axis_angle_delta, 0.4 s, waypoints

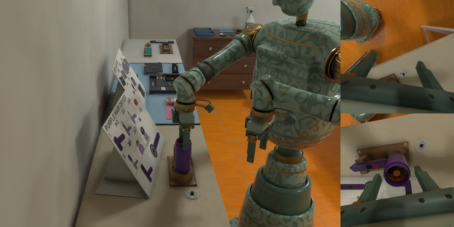R 546 -2 164, 1 1 -100, 36 93 1, 74. L 413 227 205, -1 0 -100, 90 44 -1, 89. Base. Camera 1128 947 780, -44 -80 -42, -88 48 2

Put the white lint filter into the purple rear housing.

right position: -1.4 -6.0 3.5; rotation: -0.11 0.04 0.99 6.1; gripper: 7.7
left position: 6.3 -5.4 -5.8; rotation: 0.01 -0.03 -1.00 16.6; gripper: 6.2
base: 0.0 0.0 0.0
